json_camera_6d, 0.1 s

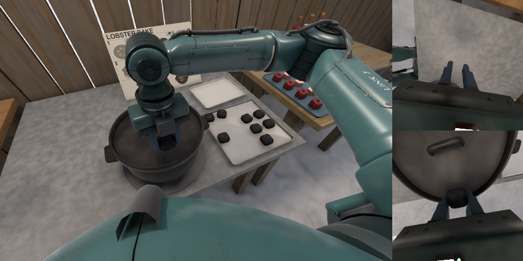R -74 30 404, 0 66 75, 90 -32 28, 43. L -470 60 368, 0 65 76, -42 -69 59, 24. Base. Camera 524, 0 -66 -75
{"right": {"position": [-0.074, 0.030, 0.404], "rotation": [-0.428, -0.679, 0.596, 0.904, -0.325, 0.279], "gripper": 0.043}, "left": {"position": [-0.470, 0.060, 0.368], "rotation": [-0.909, 0.315, -0.272, -0.416, -0.689, 0.593], "gripper": 0.024}, "base": [0.000, 0.000, 0.000]}

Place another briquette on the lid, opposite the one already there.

{"right": {"position": [-0.074, 0.034, 0.409], "rotation": [-0.429, -0.678, 0.596, 0.903, -0.325, 0.280], "gripper": 0.033}, "left": {"position": [-0.470, 0.060, 0.368], "rotation": [-0.909, 0.315, -0.272, -0.417, -0.689, 0.593], "gripper": 0.024}, "base": [0.000, 0.000, 0.000]}
